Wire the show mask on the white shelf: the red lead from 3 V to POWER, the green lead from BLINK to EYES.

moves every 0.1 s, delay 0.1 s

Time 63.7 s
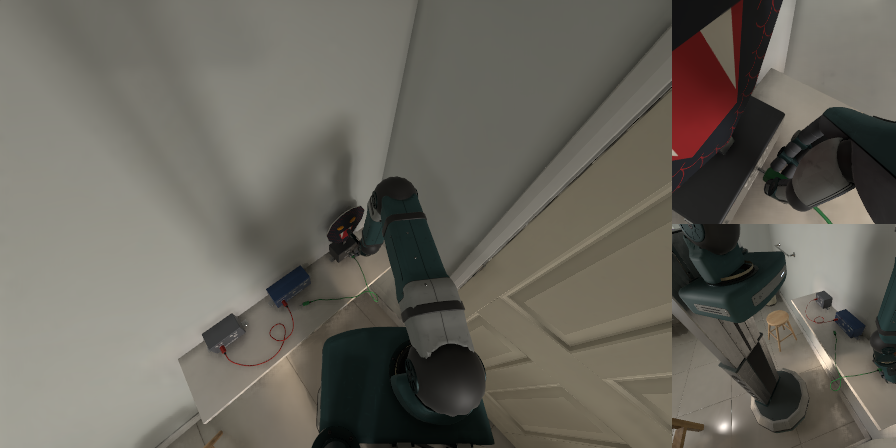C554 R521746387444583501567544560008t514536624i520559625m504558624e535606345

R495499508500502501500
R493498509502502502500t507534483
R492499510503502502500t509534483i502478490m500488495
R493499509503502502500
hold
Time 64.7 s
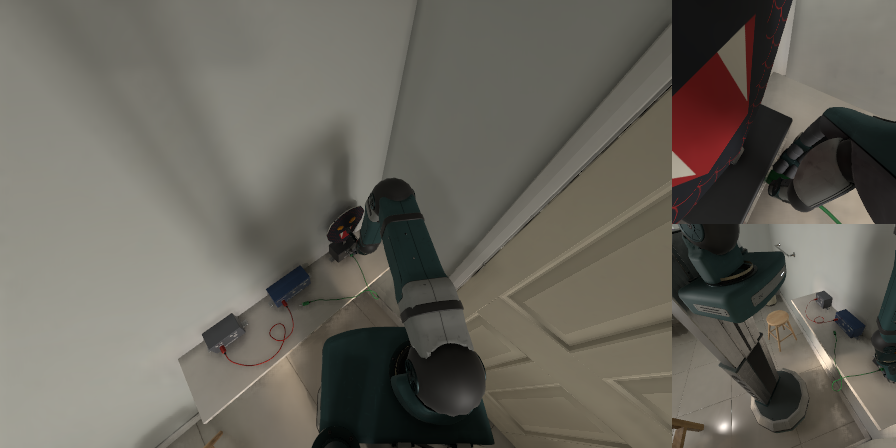C554 R518746390442581505568545558006t511537623i517559625m503559624e534607345

R502500499500498499500
hold
Rt506528487i503482492m501491496
Rt505524490i503484494m501493497
R501500500
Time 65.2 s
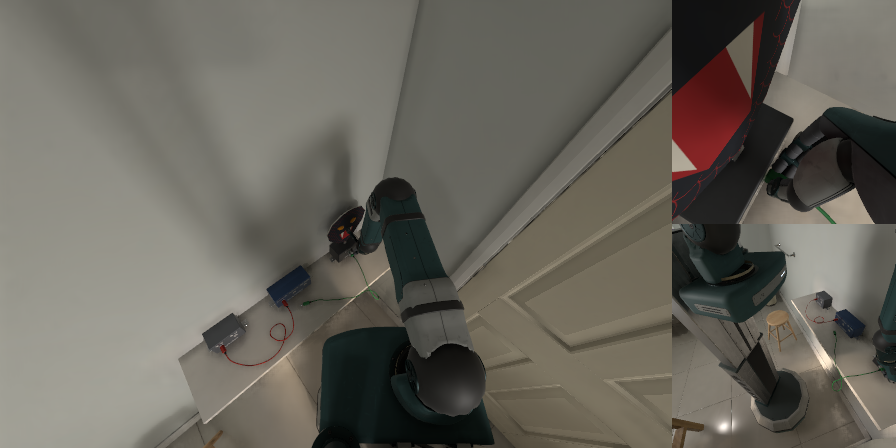C554 R519746389444583502567544560007t513537624i519559625m503559625e535606344

hold
R500500501
Rt502513496i500492497m500496498
R501499500t500501500i499500500m500499500
Rt500498500i500502500m500502500
R501498500t500497500i500504500m500504500
R505493500500501500500t501490500i500511500m500511500
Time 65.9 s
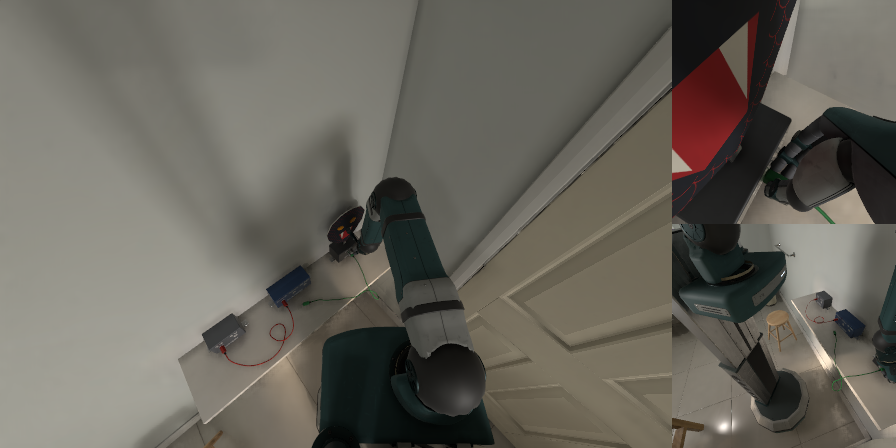C554 R520746389444583502567544560010t513534625i520560625m504560625e535606344

R510485499500502500500t501488499i501511500
R512481493501500499500t501492500i501506500
R511480487502496498500t501497500
R505483480503492497500
R498486475503490496500
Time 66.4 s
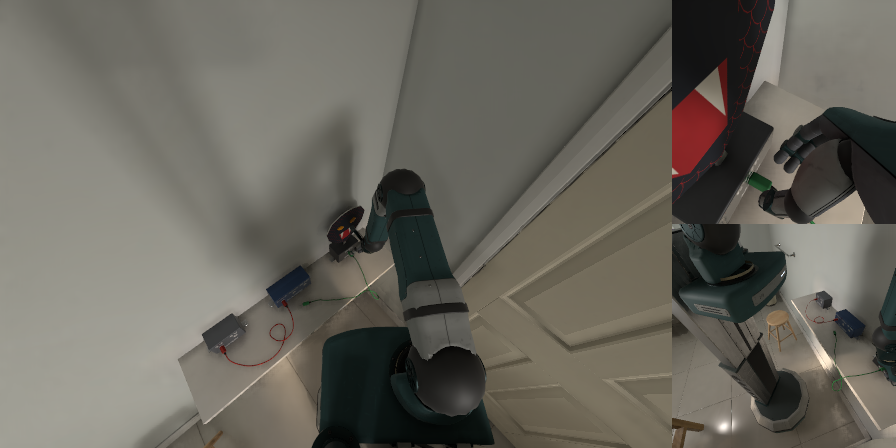C554 R524738387445583503567542561032t514523624i521570625m504570625e538598343

R490490472503488496500
R483495473503486496500
R476498475503484496500
R473501476504483496500
R472502477504483496500
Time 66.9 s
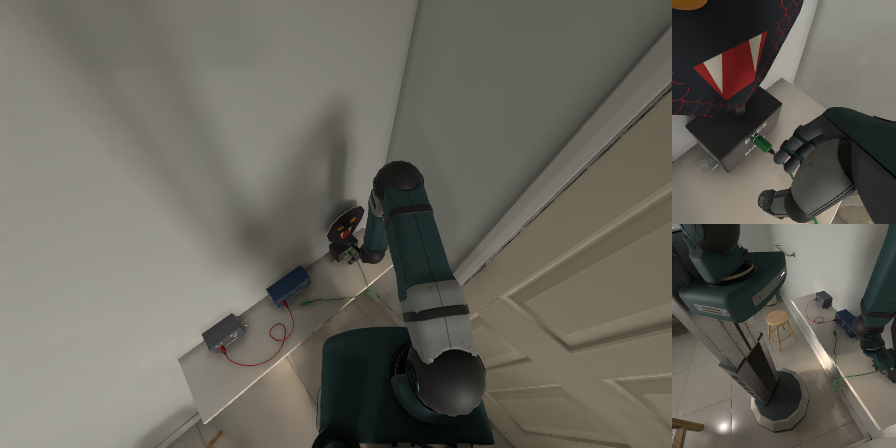C554 R519734373451587496553533578032t515523624i521570625m504570625e533592341

R471503478504483496500
R470503479504483496500
R470504478504482496500
R470503478504482496500
R470503478504482497500
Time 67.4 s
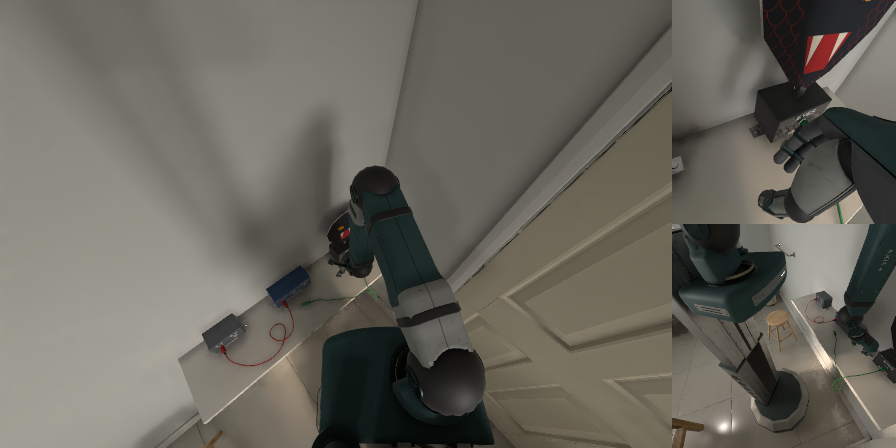C554 R505736361461591488527523593032t515523624i521570625m504570625e521594339

R470503478505482497500
R471504478505482497500
R471504478505482497500
R470503478505482497500
R471503478505482497500
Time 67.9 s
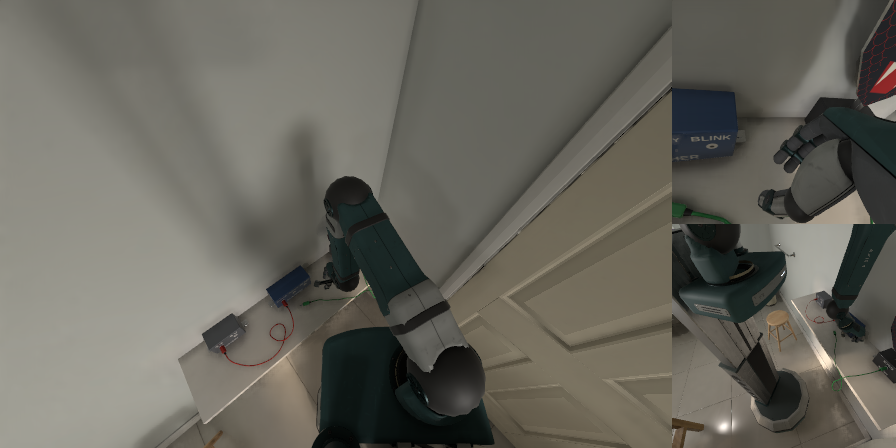C554 R490738349472595486495514599032t515523624i521570625m504570625e507597334

R472503478505482497500
R474503480506483497500
R478502483506484497500
R482501486506485497500
R485501488506487498500
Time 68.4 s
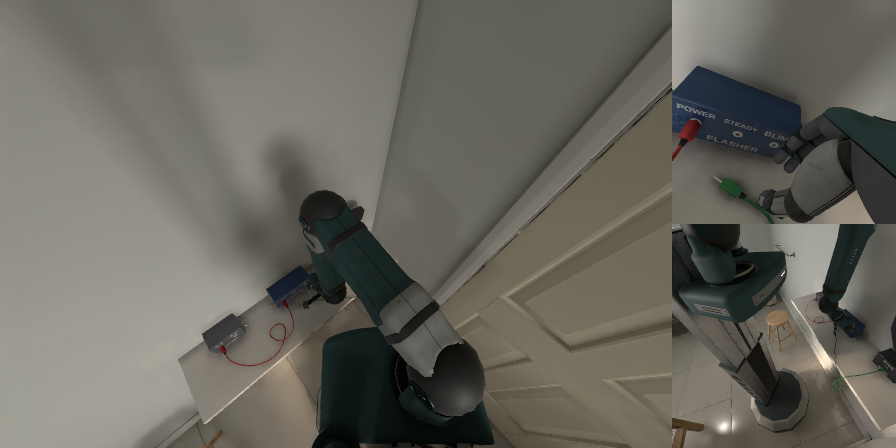C554 R477739339483598488464505593032t515523624i521570625m504570625e495599327

R490501491505490498500
R495501495
hold
hold
hold
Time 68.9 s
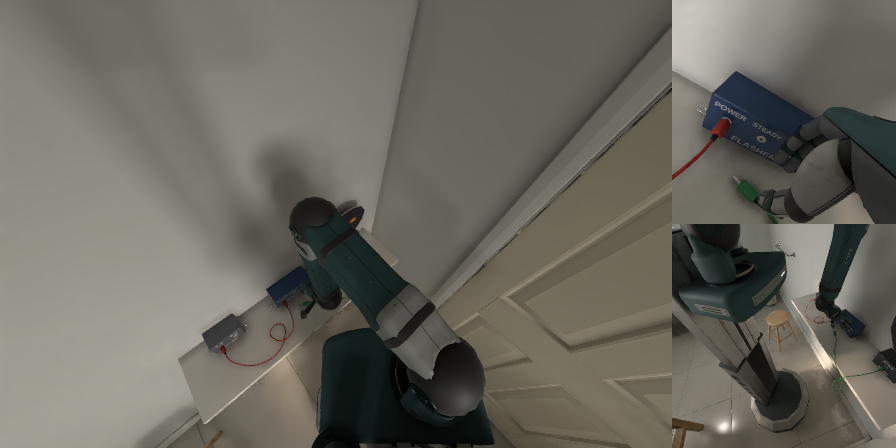C554 R473740336487599493451500587032t515523624i521570625m504570625e491600324

R499509499500500500500t501504500i500499500m500499500
R498520499t501510498i500495499m501497499
R497527499500499500500t501505500i500498500m500498500
R496528498t500498500
R497523498500499500500
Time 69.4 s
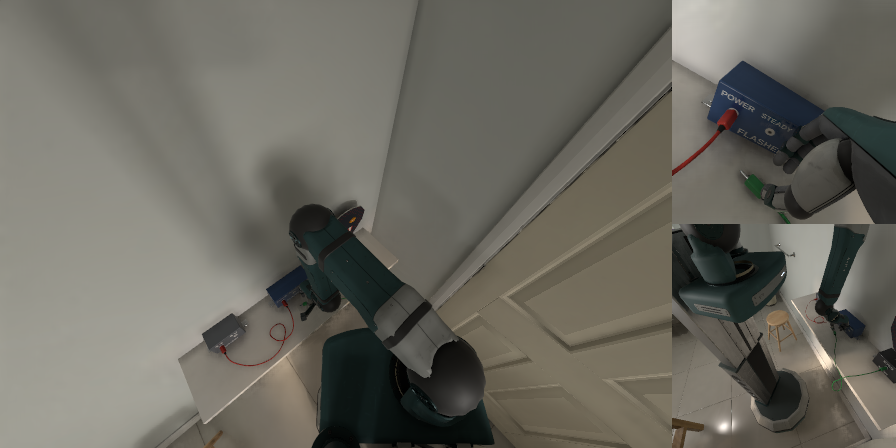C554 R472747335487599492451500587022t516530623i521567625m504568625e490608324

R499516498i500501500
R500508499
hold
hold
Rt500504500i500496500m500496500
hold
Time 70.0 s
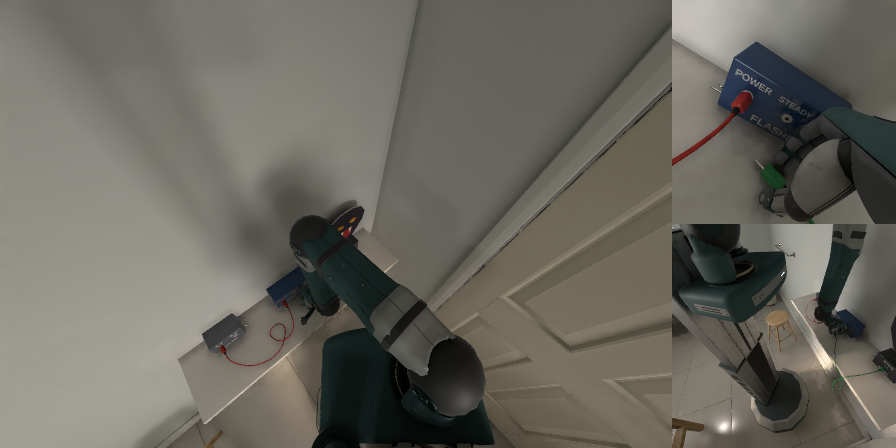C554 R471754335487599492450500586028t515525624i521568625m504568625e489615324

Ri500496500m500496500
Rt500503500i500496500m500496500
Rt500503500i500496500m500496500
Ri500496500m500496500
Rt500503500i500496500m500496500
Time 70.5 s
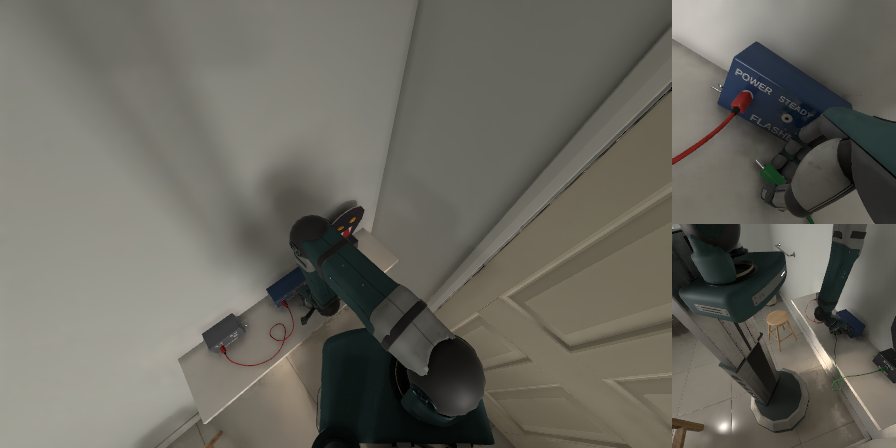C554 R472754335487599492450500586016t515530624i521562625m504562625e489615324

Rt500503500i500496500m500496500
Rt500501500i500499500m500496500
Rt500498500i500501500m500496500
Rm500496501
Rt500503499i500498499m500501500
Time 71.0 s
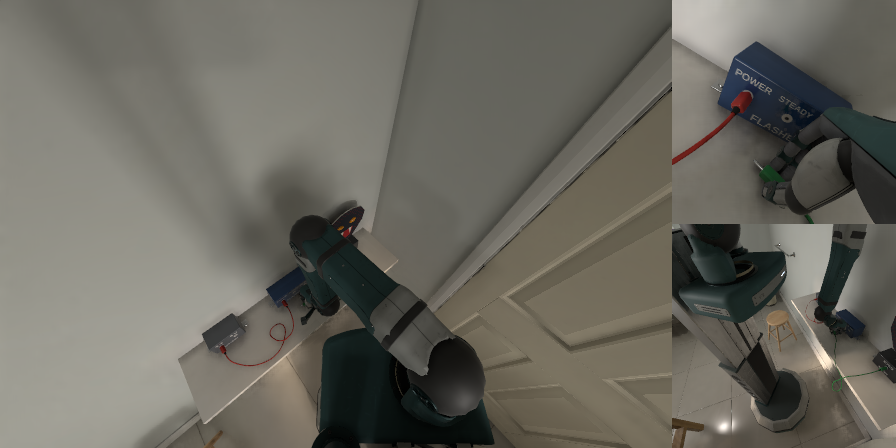C554 R472754335487599492450500586011t515531624i521560625m504556625e489615324

Rt500511497i500493498m500500499
Rt501516496i500490497m501498498
R500494500t501515495i499490497m501496498
R500484500t502514496
R501481501498503501500m500495498
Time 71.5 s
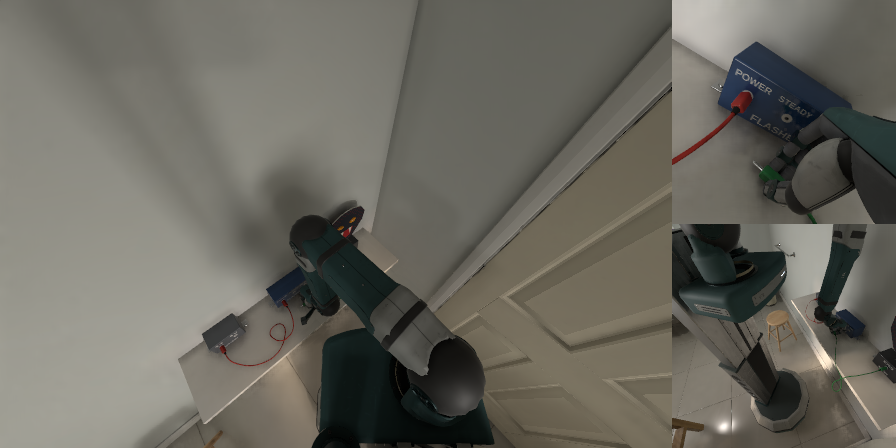C554 R472754335487599492450500586008t515534624i521558625m504556625e489614324

R503488502493509502500
R505495503490514502500
R507498503489516503500
R508499503489516502500
R509499503490516502500
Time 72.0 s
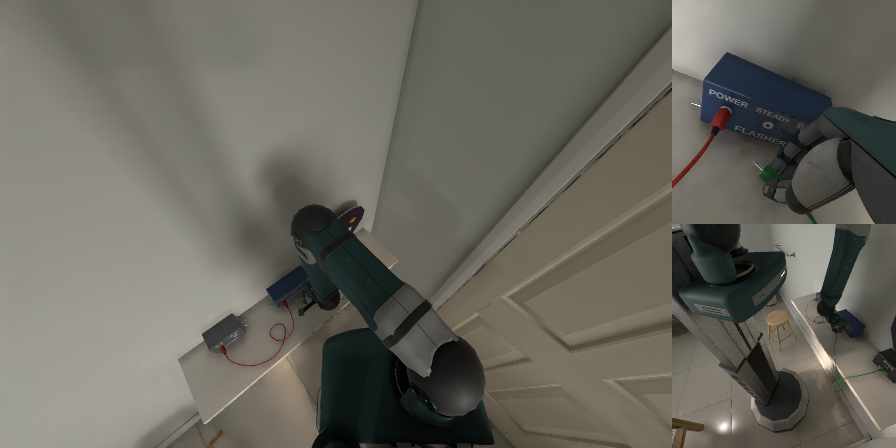C554 R473748335482597484463508592008t515534624i521558625m504556625e491607325

R508499503490516502500
R508499502490516502500
R508499502490516502500
R509500502491516501500
R508500502491516501500
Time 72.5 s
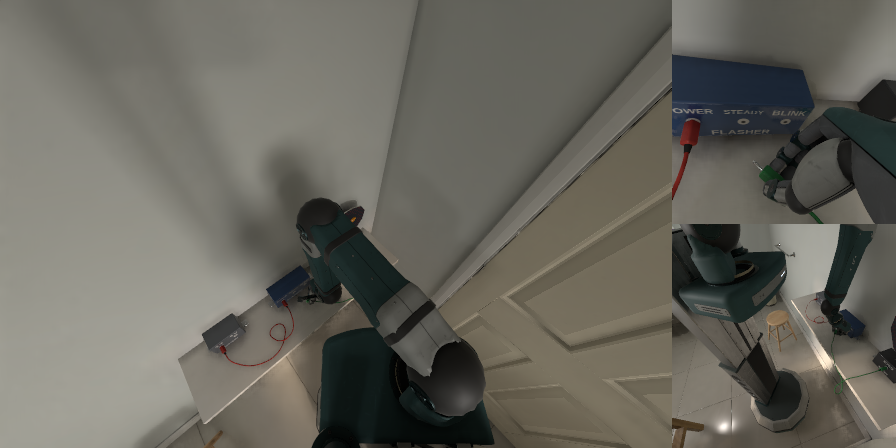C554 R477747336470591472494527596008t515534624i521558625m504556625e494604327

R507499502491517501500
R507499502491517501500
R507499501491516500500
R507500501492516500500
R506500501492516500500
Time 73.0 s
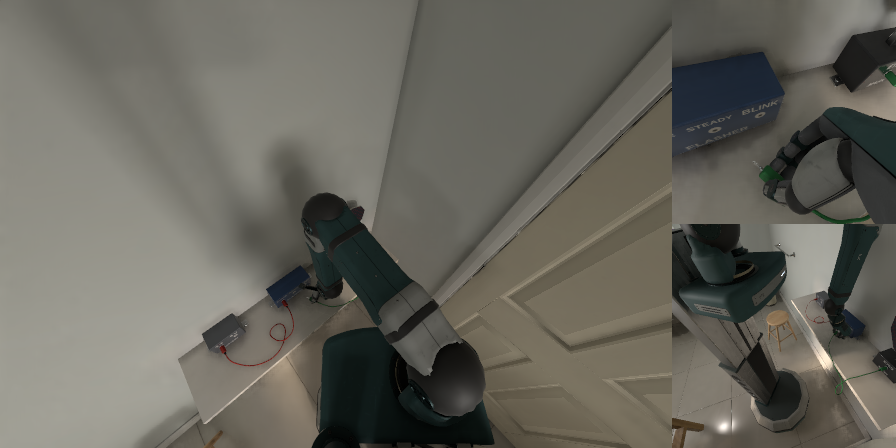C554 R480747336460586468519542589008t515534624i521558625m504556625e497602329

R505500501492516500500
R505499501492516500500
R505499501493516499500
R505499501493516499500
R504500500493516499500
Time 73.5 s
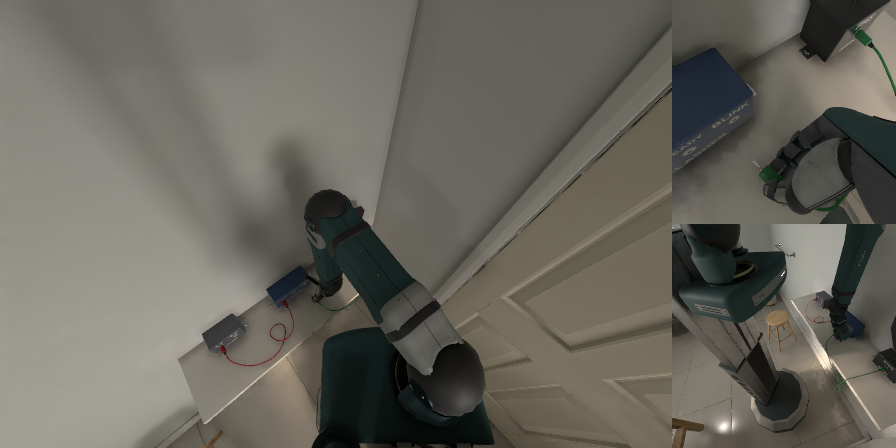C554 R482746337450581470546555570008t515534624i521558625m504556625e498601330

R504500500493516498500
R503500500495512498500
R502500500497506499500
hold
hold
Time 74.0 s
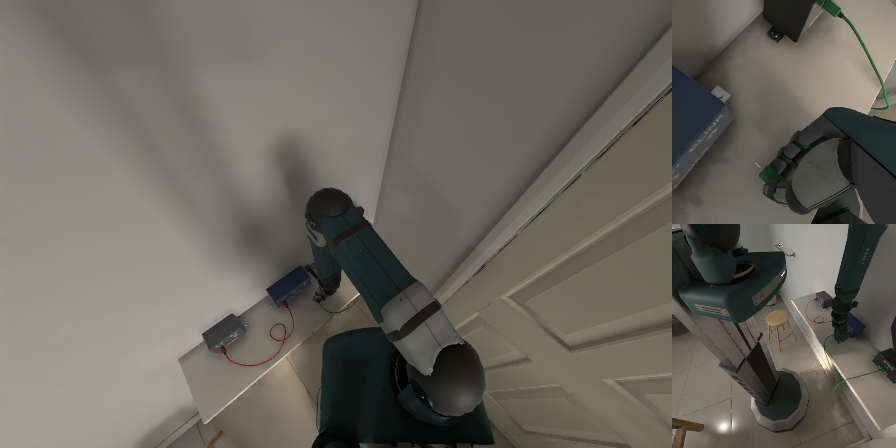C554 R484746337445579474562560552008t515534624i521558625m504556625e499600330

hold
R495500506504498502500
R491500512507496504500
R489500515507495504500
R488500515506496503500
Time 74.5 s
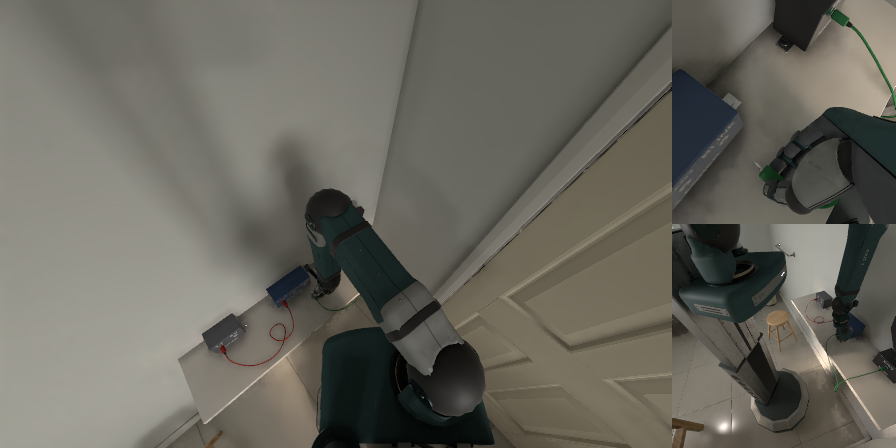C554 R481746340443579477558558557008t515534624i521558625m504556625e499600330

R489500514
R491499512502499501500
R493499509
R495500506
R496500505
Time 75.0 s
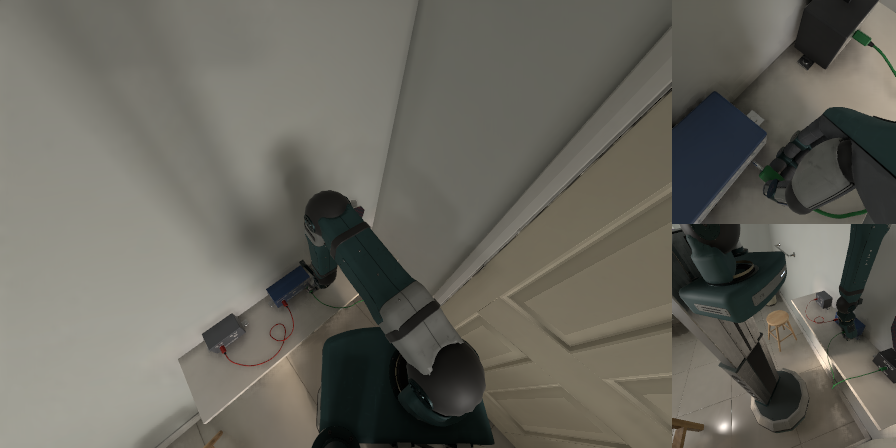C554 R476746347442579478554557562008t515534624i521558625m504556625e498602330

R496500506
R497500504
hold
hold
R497500504500502500500t504522492i500484494m500492496
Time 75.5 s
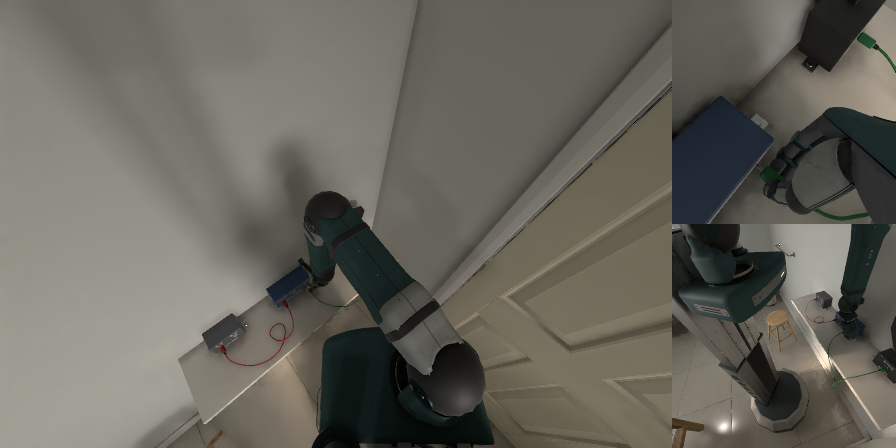C554 R475746348442579478554557561008t515534624i520558625m504556625e498602330

R495500506499503500500t506532485i499478489m501488494
R494499508t506533484i499478489
R493499508500502500500t506534484i497477489m501487494
R492498508m500487493
R491499509t508534484m499486493
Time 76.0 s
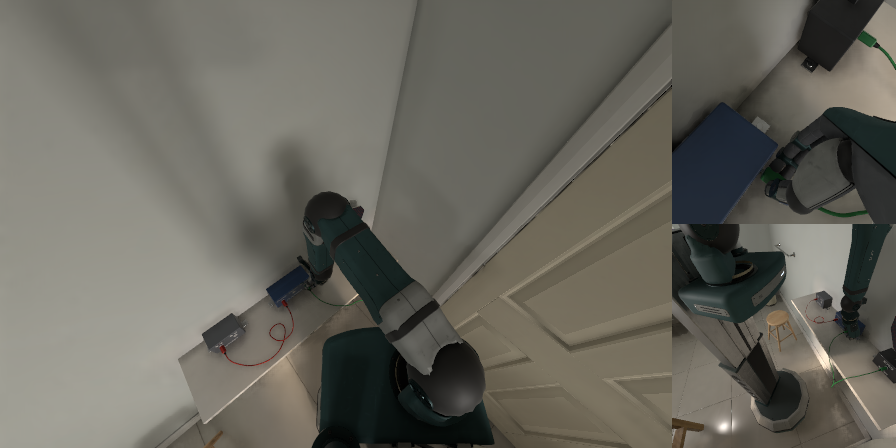C554 R473747350442578479557558558006t513535624i521557625m506556625e497603330

R490499509
R492499506501500501500
R493499506t506535483m503489495
R494499506
R496499504
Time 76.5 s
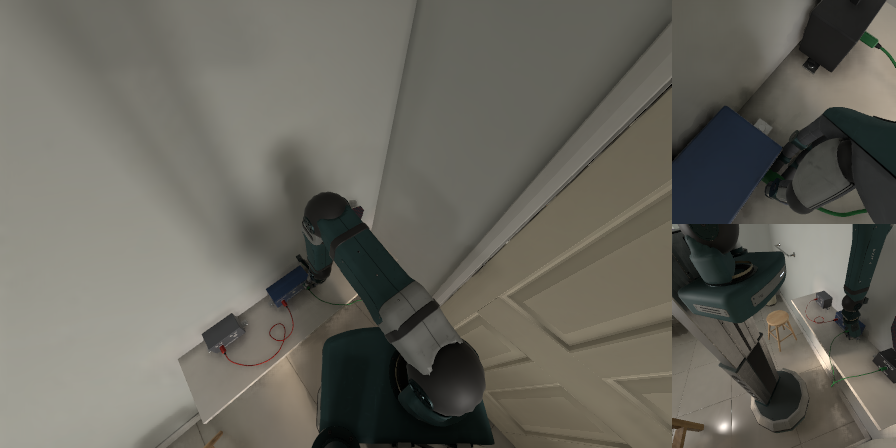C554 R472747351442578479557558558006t513534624i522556625m504556625e497603330

R498499502502498501500
R499499501
R499500500502498501500
hold
R499499501
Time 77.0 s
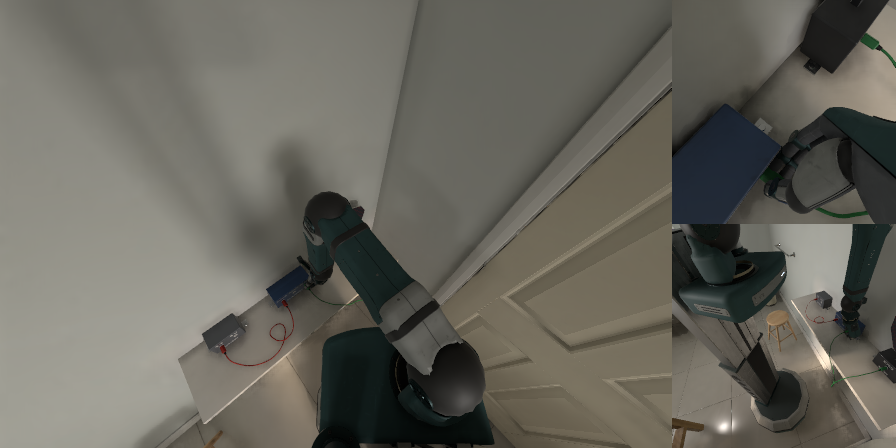C554 R473747350441578479556558560007t514534624i523557625m506556625e498603330

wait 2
Rt503527489i497483493m499491496
R500499501t501510497i499494498m500497499
R500498501t500499500i501501500m500501500
R502496501500500500500t500497500i501503500m501503500
R507489503500502500500t500495500i501504500m501505500
R514481503500503500500t501489499i500513499m500512499
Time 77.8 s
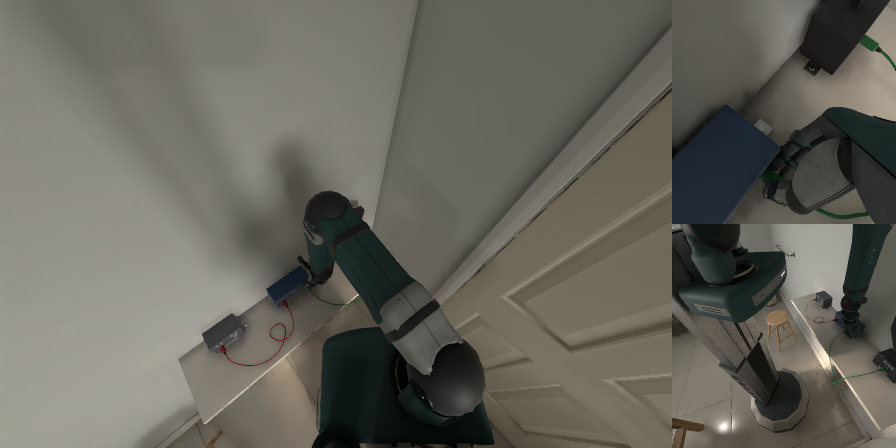C554 R474746350441578479556557560011t514532624i523559626m506558625e498602330

R521474497500504500500t501491500i499511500m499511500
R527470489500504500500t501495500i498507500
R529468481500504500500
R530467475500504500500m499501500
R529469474500504500500
